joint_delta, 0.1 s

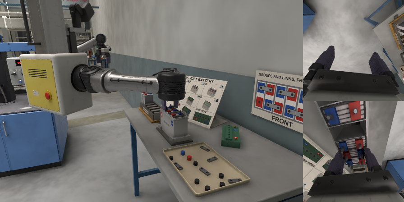R joints 110 91 -112 125 89 -88 163, 355 -453 155, 1 1 -100, -78 63 0, 58. L joints 100 39 -71 88 97 -115 52, 548 232 367, 0 0 -100, 0 -100 0, 94. Torso joints 280. Base. Camera -563 -929 477, 81 52 -27, 54 -84 -3

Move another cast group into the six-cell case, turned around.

R509500517500514479500500 B500500500
